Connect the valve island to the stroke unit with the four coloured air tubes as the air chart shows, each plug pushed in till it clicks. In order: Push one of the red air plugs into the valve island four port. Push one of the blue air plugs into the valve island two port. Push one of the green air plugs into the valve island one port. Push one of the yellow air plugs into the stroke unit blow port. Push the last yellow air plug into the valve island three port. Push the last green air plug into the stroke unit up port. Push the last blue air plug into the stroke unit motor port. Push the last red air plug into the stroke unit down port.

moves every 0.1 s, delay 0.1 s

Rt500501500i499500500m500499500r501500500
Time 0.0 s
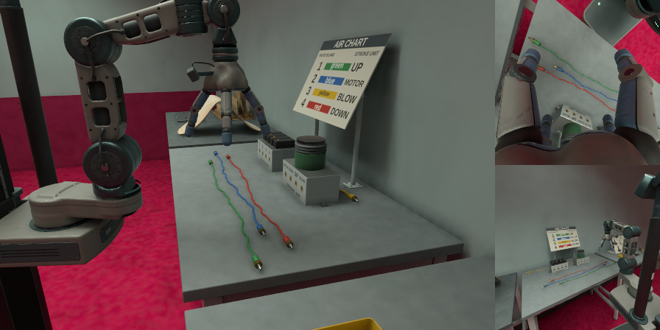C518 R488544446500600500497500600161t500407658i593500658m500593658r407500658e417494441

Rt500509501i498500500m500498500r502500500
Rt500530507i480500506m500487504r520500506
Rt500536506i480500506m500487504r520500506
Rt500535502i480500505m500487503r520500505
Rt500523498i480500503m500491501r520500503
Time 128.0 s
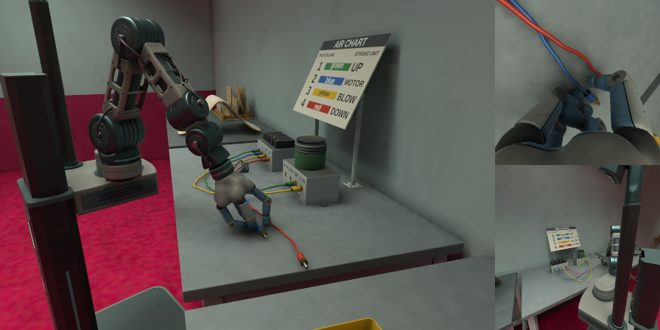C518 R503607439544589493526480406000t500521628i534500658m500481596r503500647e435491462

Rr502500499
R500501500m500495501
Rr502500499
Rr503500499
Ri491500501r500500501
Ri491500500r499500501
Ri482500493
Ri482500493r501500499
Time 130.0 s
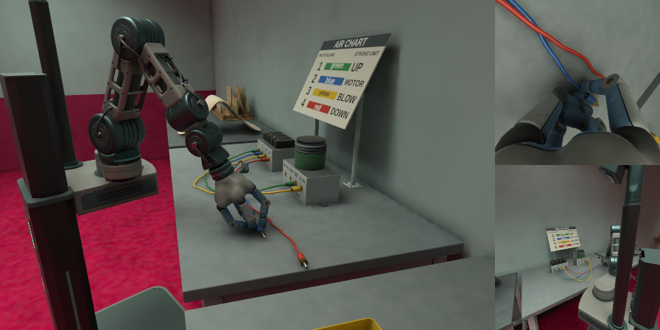C518 R503607439544589493526480406000t500521628i521500655m500481596r503500648e435491462

R500489500499498501500i484500492r510500492
R500484501499496501500r511500491
R500481503499492502500r512500491e485496503
R500481505498487503500r512500490
R500482509498484504500r513500489
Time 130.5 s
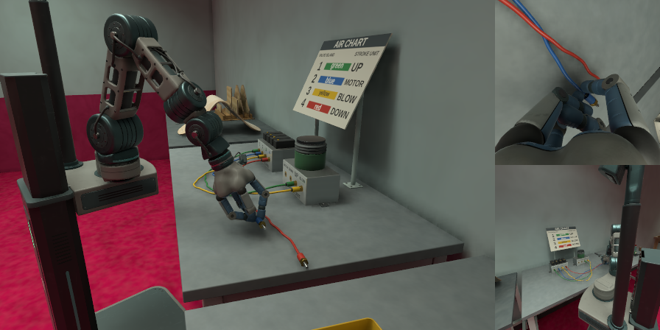C518 R502599440542590496538478410000t500521628i521500655m500481596r503500647e429489464

R501484514498483504500r513500488
R501486517497482504500r514500488
R500487520497482504500
R501488524497482503500r514500488
R501489527497482503500
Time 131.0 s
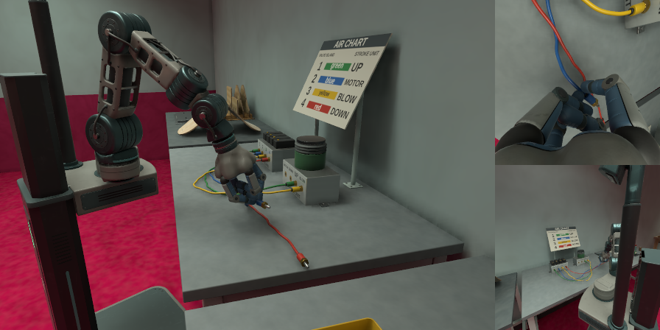C518 R502591450536593504566477428000t500521628i521500655m500481596r503500647e425487468

R500491529496482503500
R501493531496482503500
R502494533496482503500
R502495533496482502500
R502497535495482502500r512500490
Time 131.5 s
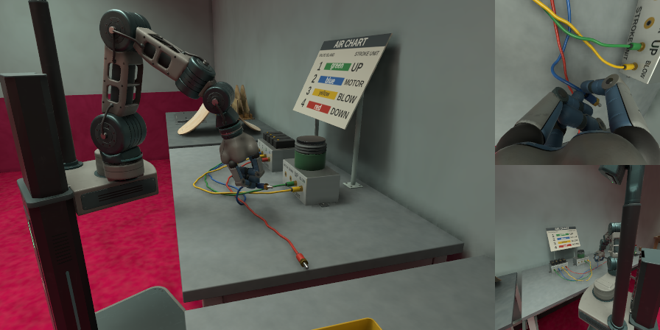C518 R503587467530595508587476457000t500521628i521500655m500481596r503500647e425485474

R503498535495482501500r507500495
R503500535496482501500i484500491r504500497
R503501535496482501500r502500499
R505502535495482501500i484500491r502500499
R506503533495482500500i484500491r502500499
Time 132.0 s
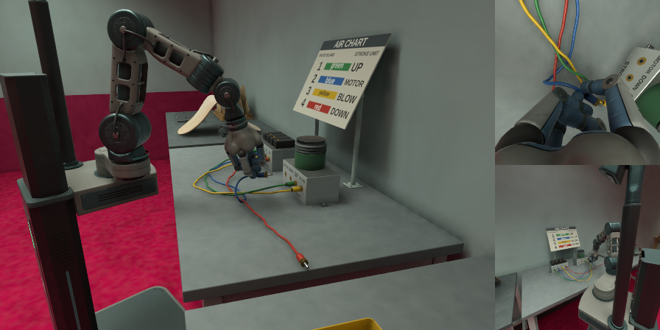C518 R504587485525596508597476490000t500521628i520500655m500481596r502500647e428485480

R507504531495482500500
R508506530495482499500i484500491r502500499
R510509530496483499500
R512511528496485499500i484500491
R515514525497489499500
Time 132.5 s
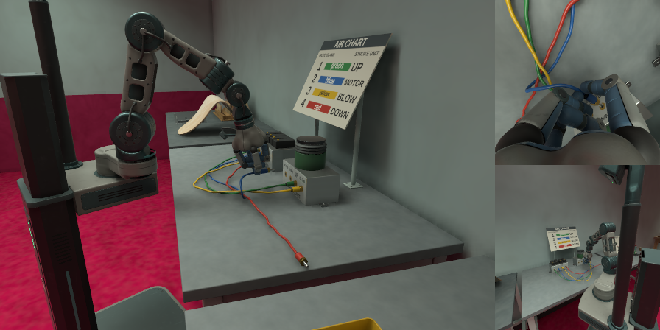C518 R509591501523597508594475523000t500521628i520500655m500481596r502500647e436486487

R517515521499494499500
R513512513e518507506
R508507507500499499500e510506502
R503503502i483500491
hold
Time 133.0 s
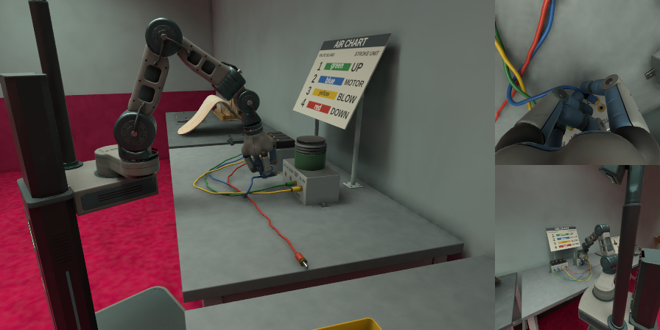C518 R515597508524597508592475530000t500521628i520500655m500481596r502500647e444489490

hold
hold
hold
R500500500500502501500
R501500500499504502500
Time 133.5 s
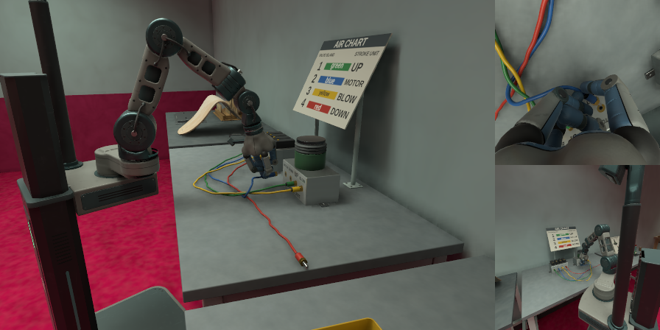C518 R515597508524597508593475529000t500521628i520500655m500481596r501500648e444489490

R502500501499505504500
R502500501499507504500
R501500500499506503500
R501499500499504502500
R501499500500502502500
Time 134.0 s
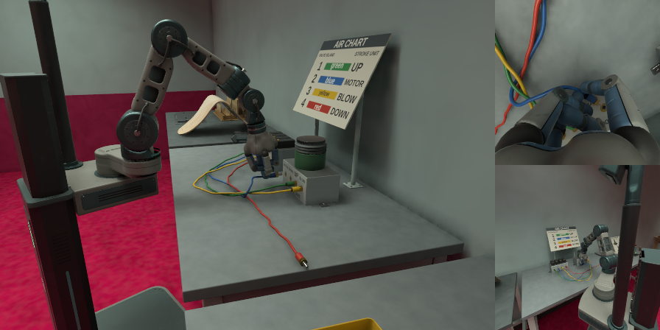C518 R516596508519598504596481520000t500521628i520500655m500481596r501500648e447490492

R500500500500501501500
hold
hold
R501500501
R503500501500500499500
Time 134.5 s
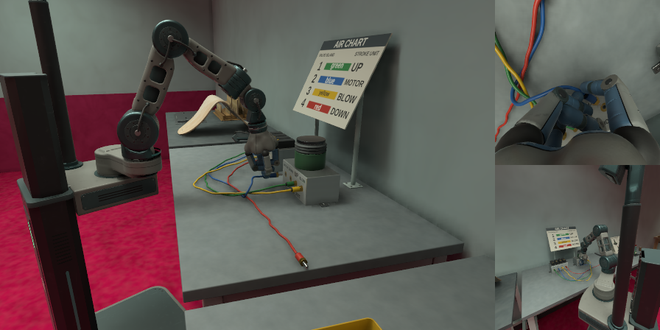C518 R516596508518598504596482519000t500521628i520500655m500481596r501500648e448490492

R505499502500499499500
R505499502501499499500
R505500502
R505500501500500499500
R505500502
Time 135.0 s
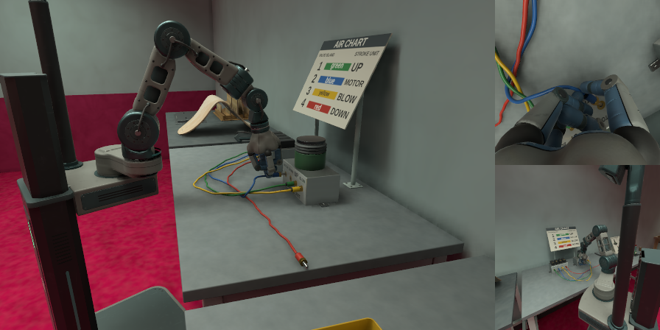C518 R519596509519598505596480520000t500521628i520500655m500481596r501500648e449490493

R505499501
R503499501
R503500501
R502500501
hold
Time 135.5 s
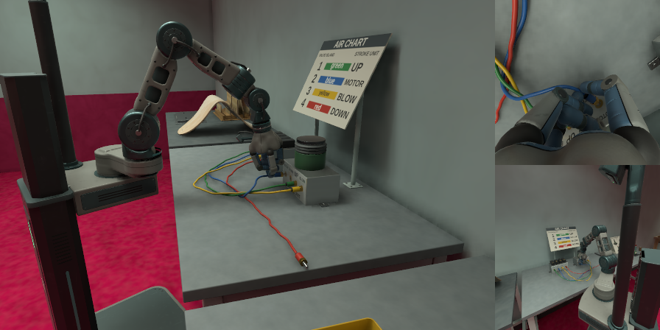C518 R520596509519598504596480520000t500521628i520500655m500481596r501500648e450491493

Rr505500498
Rr506500498
Rr504500498
Rr506500497
Rr508500496
R504500501r510500495
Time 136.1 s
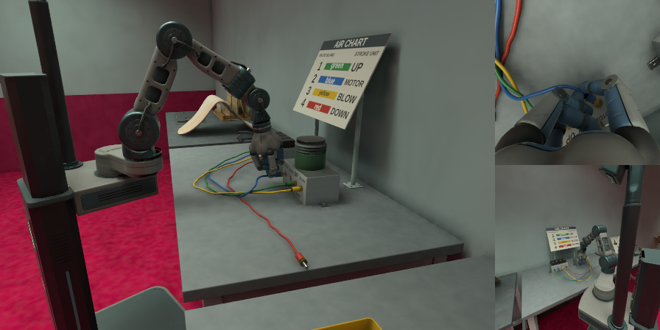C518 R520596509519598504596480520000t500521628i520500655m500481596r502500648e450491493

R506500502r511500493
R509500502r512500492
R510500502i483500491r512500490
R510499503r513500489
R511499504
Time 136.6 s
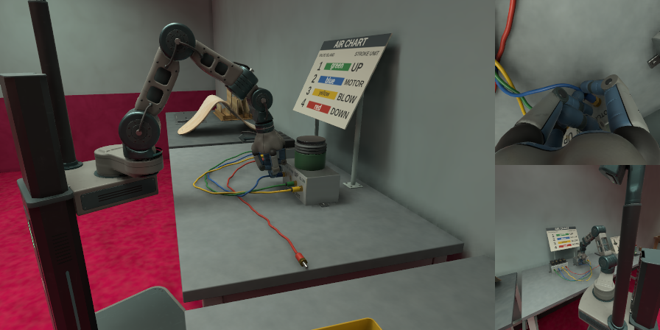C518 R522596510518598504596481520000t500521628i521500656m500481596r503500648e453491494

R512499504r513500489
R512499503
Rm500494499r502500499
Rm500493497r503500497
Rr504500496
Rr506500495
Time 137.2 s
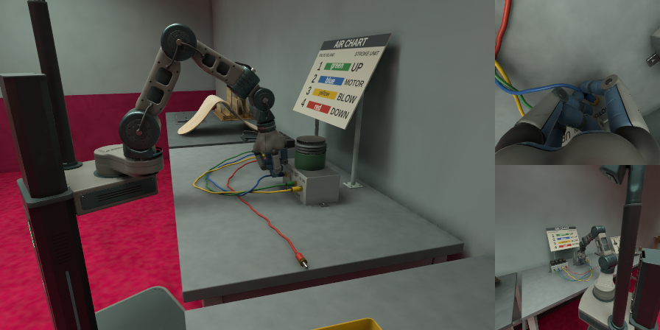C518 R523596510518598504596481520000t500521628i520500656m500481595r501500647e453492494

R507500502r508500494
R504500501r511500494
R501499500
R499499500m500495501r504500499
R498500500r506500497
R497500500r507500496
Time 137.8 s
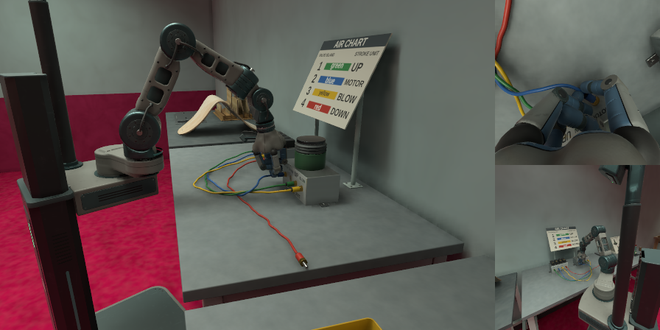C518 R523596510519598504596480520000t500521628i520500656m500481595r502500648e452491494

Rm500496501r505500497
R498500500r503500498
Rr502500498
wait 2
Ri511500501r503500499
hold
Ri511500501
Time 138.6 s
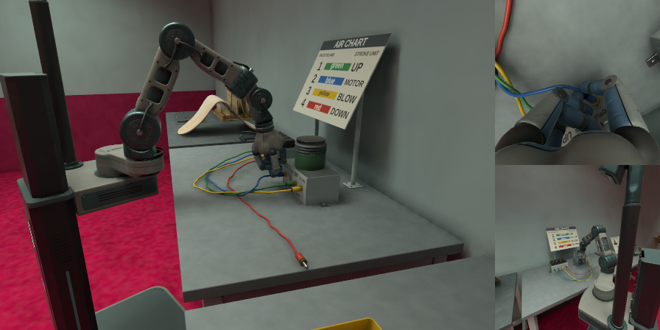C518 R522596510520598504596480520000t500522628i523500656m500482595r501500648e452491494

Ri509500501
hold
hold
hold
hold
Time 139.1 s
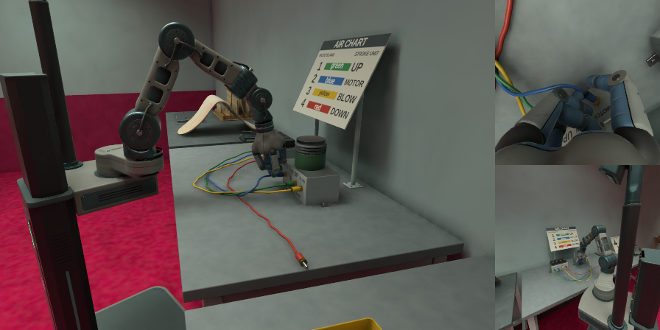C518 R522596510520598504596480520000t500522628i535500657m500482595r502500648e451491494

hold
R497498500
R496494500
R495488498501502500500
R494483496501505500500
R492481491502510501500
R491481486504514501500
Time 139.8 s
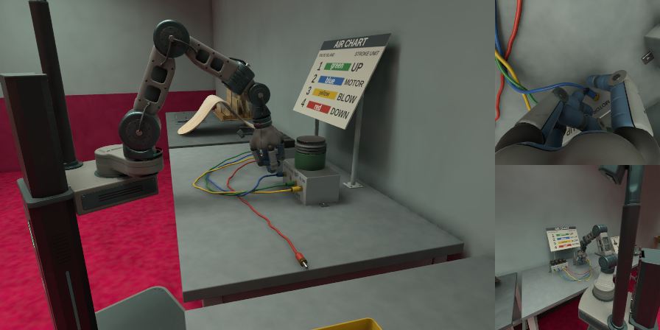C518 R520590509520598505597479515000t500522628i535500657m500482595r502500648e446488492

R491483479505517500500
R492485473505518500500
R494488466505518500500
R496490461505518499500
R498492456505518499500
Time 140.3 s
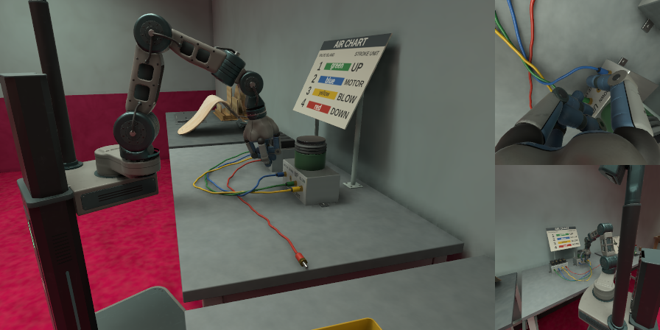C518 R516582494522597507596479481000t500522628i535500657m500482595r502500648e436486485

R499494453505518498500
R501497449505518498500e494502479
R501499447505518498500e496503478
R501501446504518497500
R503502446504518497500
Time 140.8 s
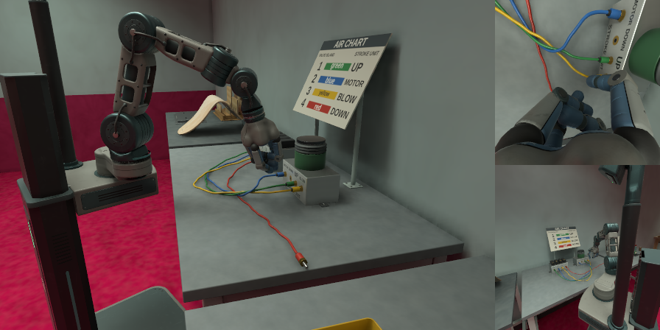C518 R516580468528596507583480449000t500522628i535500657m500482595r502500648e434487474

R504504446503518497500
R504506445503518496500
R504508447503518496500
R504509448503518496500
R505511451502518495500
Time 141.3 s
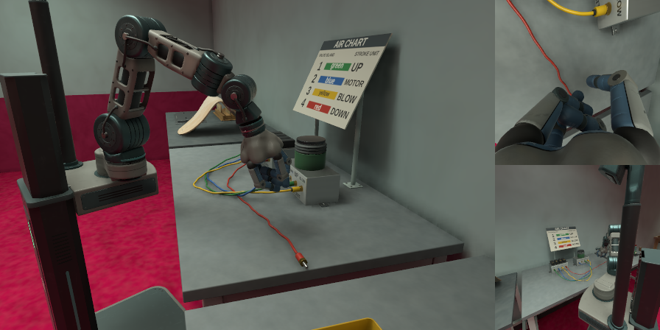C518 R518583439535594503560480423000t500522628i535500657m500482595r502500648e437491463

R504512454502519495500
R504514457502519495500
R504517460501517495500
R504520466501514496500
R503521473500511497500e507514484
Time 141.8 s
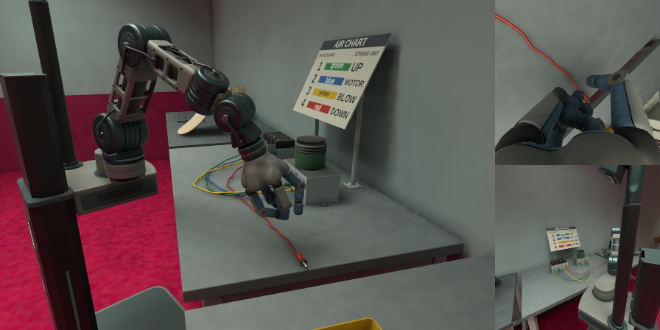C518 R521591415542590494530480407000t500522628i535500657m500482595r502500648e442497453

R503517483500507498500
R501512492
hold
hold
R500500500
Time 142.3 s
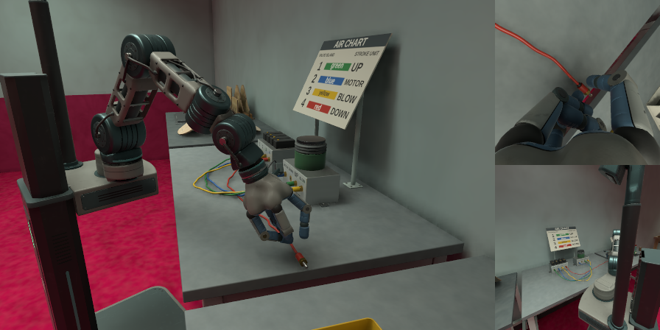C518 R521598408544590491521480404000t500522628i535500657m500482595r502500648e443501449

hold
hold
R500502501
R501505501
R502510501
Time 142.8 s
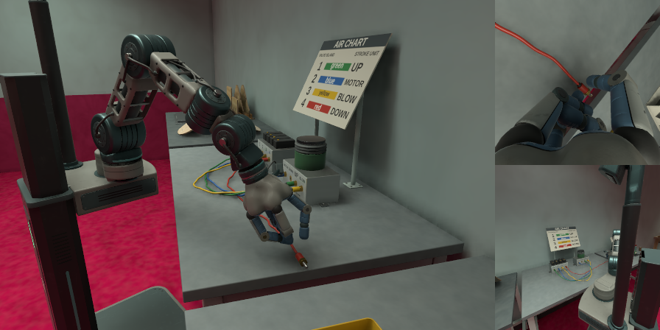C518 R522599408544590491522480405000t500522628i535500657m500482595r502500648e444501449

R502514501500499500500
R501515501
R501514500
R500511501
R500508500
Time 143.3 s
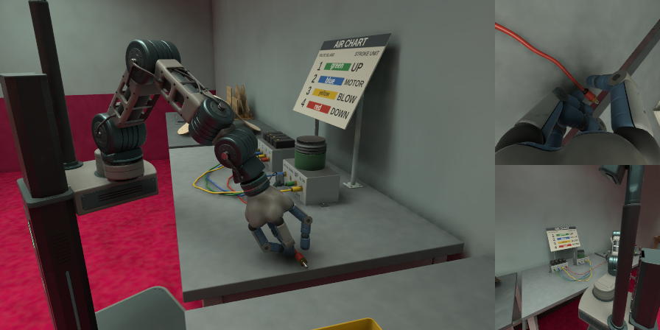C518 R522606408544590491522480405000t500522628i535500657m500482595r502500648e447504447

R500505500
R500503500
Rr501500499
Rr502500498
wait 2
Ri492500502r499500502
Ri483500494
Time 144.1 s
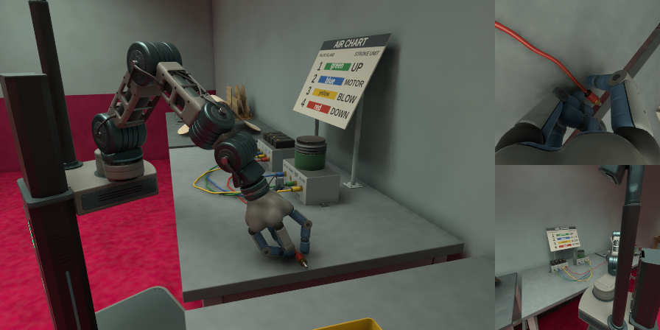C518 R522607408544589491522480405000t500522627i534500657m500482595r504500646e447505447

Ri482500493r501500500
Ri483500492
Ri483500492
Ri483500492r502500499
Rr502500498
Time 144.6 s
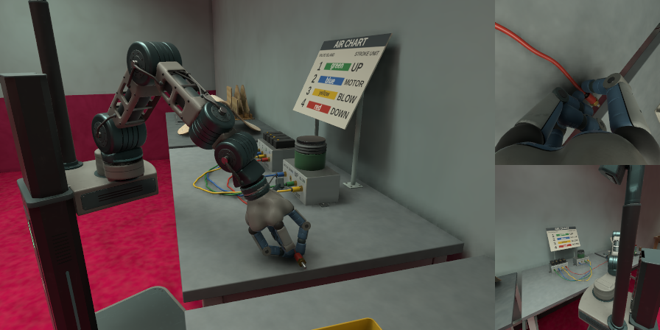C518 R523607408544589491522480405000t500522627i522500655m500482595r503500647e447505447

Rr503500498
Rr504500497
Ri485500492r506500497
Rr507500497
Rr508500496
Rr508500496
R499499500r508500495
R499495500r509500494
R500488501499498500500r509500493
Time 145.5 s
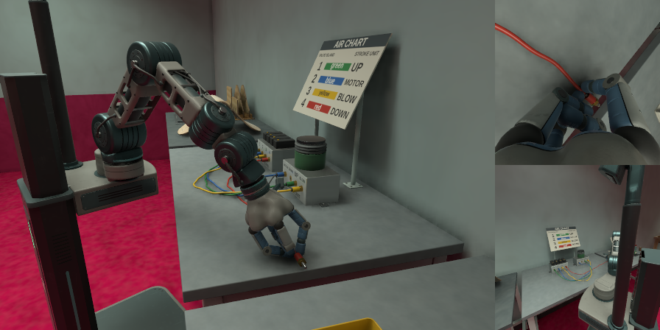C518 R522607408544589491522480405000t500522627i522500655m500482595r504500648e447504447

R500483502499495501500r509500492
R499481504499491502500
R498481507499487503500
R497482511498484504500r509500491
R497484516497482504500
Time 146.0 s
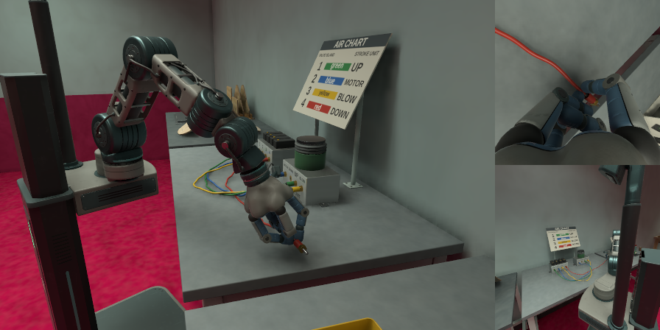C518 R522598411542591496538479410000t500522627i522500655m500482595r503500647e444501449

R496486522497481504500r510500491
R495487527497481504500r511500491
R494488531497482504500r512500492
R493490534497482504500r511500493
R493491537496482503500i485500492r511500494e491491515
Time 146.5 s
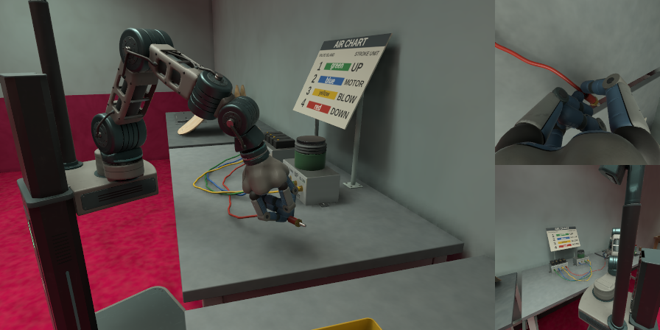C518 R519590425536593504567477430000t500522627i521500654m500482595r503500647e441496456

R493492540496481503500
R492493542496481503500i484500491
R493495543496482502500r511500492
R494497545496482502500
R494498545496482502500r507500495
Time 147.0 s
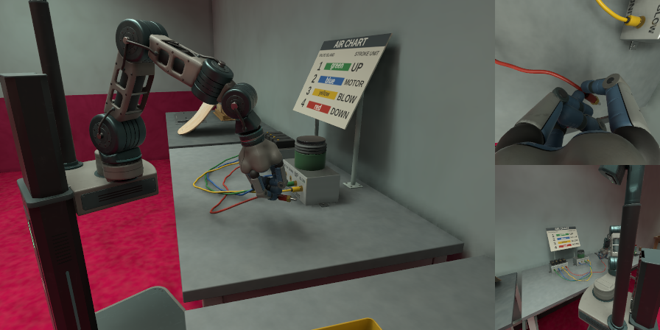C518 R515587447530595507588476459000t500522628i522500655m500482595r504500647e436490466

R495500545496482502500r502500498
R495501545495481501500r501500499
R496502543495481501500r501500499
R497503542495482500500
R499504540496482500500i484500491
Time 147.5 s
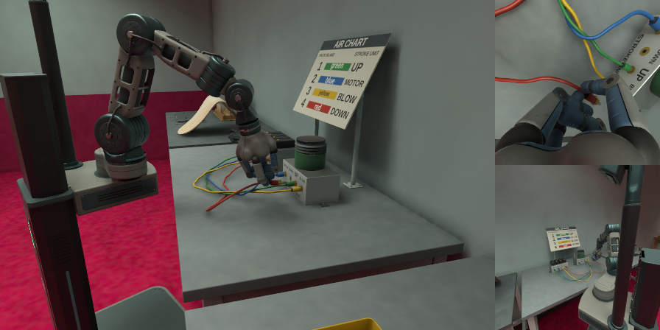C518 R512587471525596508597475494000t500522627i521500654m500482595r502500647e434488476

R501505538496482500500
R503508537496483500500
R506511535496485499500i484500491
R509514531497489499500
R512516526498493499500
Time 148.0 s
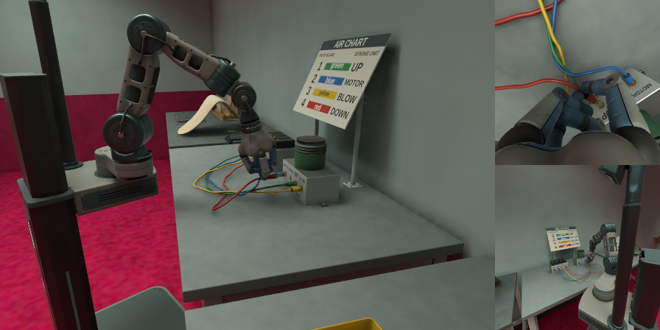C518 R514592491524597508594475525000t500522628i520500654m500482595r502500647e440488483

R511513518
R507508509
R503503503
hold
hold
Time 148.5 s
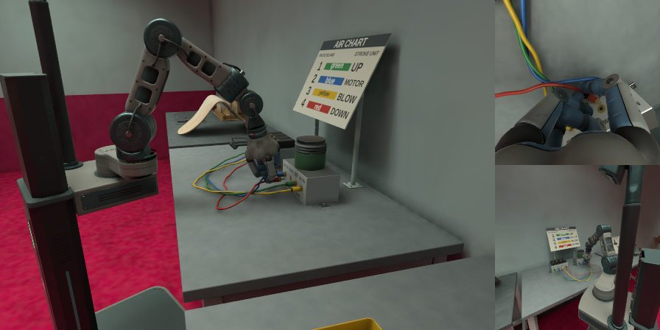C518 R518597497524597508592475529000t500522628i520500654m500482595r502500647e445490486

hold
R501500500500502500500
R503500500500504500500
R505499500500506500500
R506499500500506500500
R506500501500505499500
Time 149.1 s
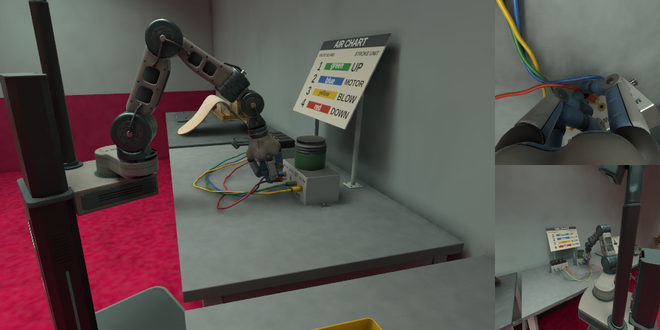C518 R519596497524597506594475523000t500522628i520500654m500482595r502500647e446490487

R506500501500503499500e503503499
R505500501500502500500
R505499501
R504500502i484500491
R505499502
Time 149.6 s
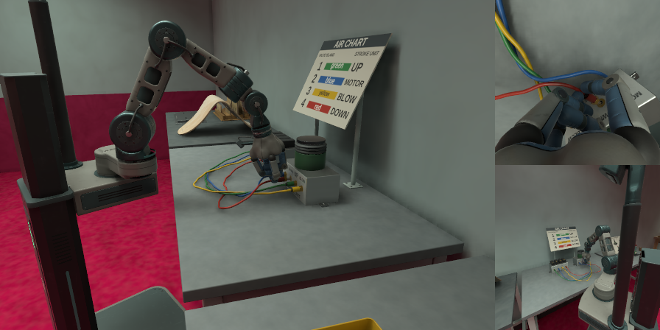C518 R522597497524597505595475519000t500522628i520500654m500482595r502500647e448491487

R505499501r504500499
R505499501r506500498
R505499501r508500498
Rr509500497
Rr509500496
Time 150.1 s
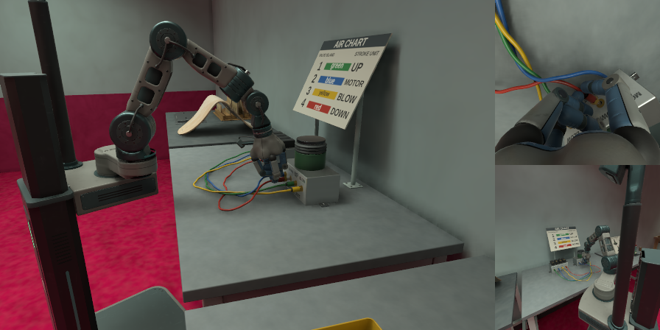C518 R522597497524597505595475520000t500522628i521500655m500482595r503500648e449491487

hold
hold
R504499501
R503499501
R499499500
R496499499
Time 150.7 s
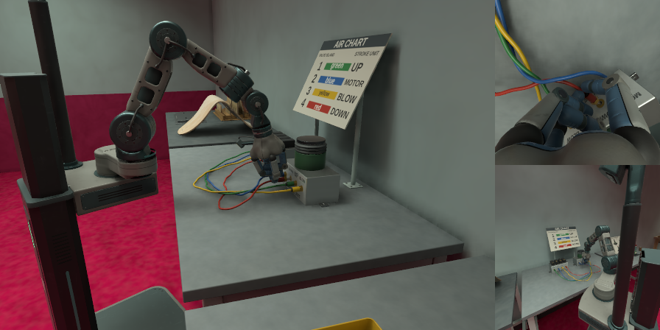C518 R522597497524597505595475520000t500522628i522500655m500482595r504500648e448491487

R493500498r500500498
R491500498
R493500498i483500491
R496500499
hold
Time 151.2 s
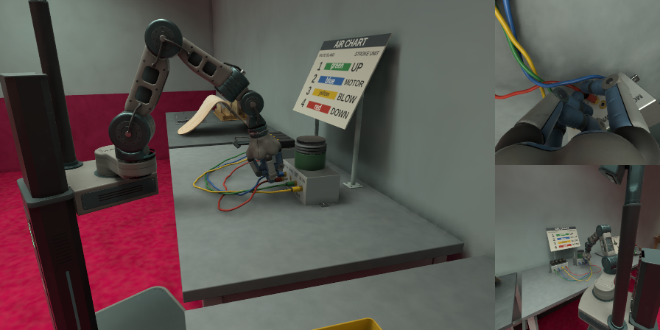C518 R519596497525597505595474520000t500522628i520500655m500482595r502500647e445490486

Ri484500491
hold
hold
hold
Ri484500491
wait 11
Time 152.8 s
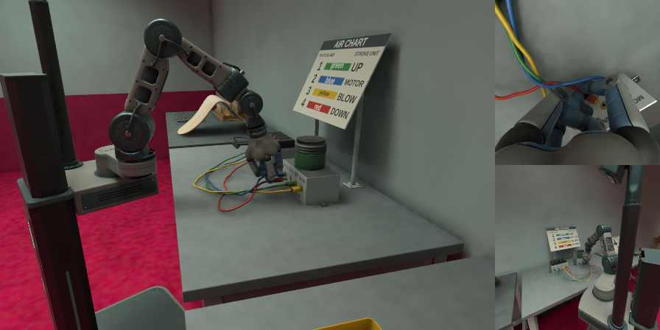C518 R518596497525597505595475520000t500522628i520500655m500482595r501500647e445490486

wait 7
Ri483500491
hold
hold
hold
Rr503500499
hold
hold
hold
hold
hold
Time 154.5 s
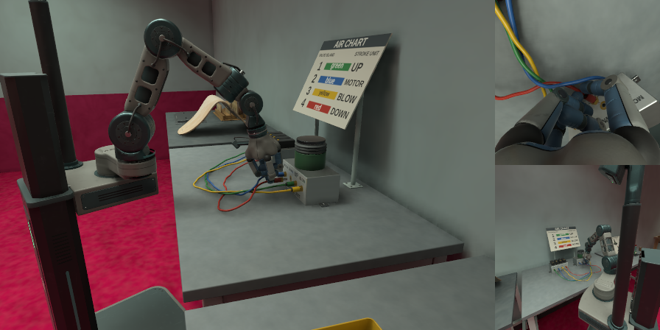C518 R518596497525597505595475520000t500522628i519500655m500482595r501500648e445490486

hold
hold
hold
hold
hold
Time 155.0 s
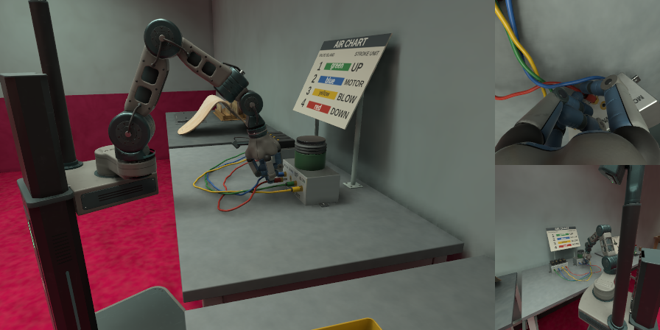C518 R518596497525597505595475520000t500522628i519500655m500482595r501500648e445490486

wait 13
R501500500
R502500501
R504500502
R506500503
R506500503
R506500502
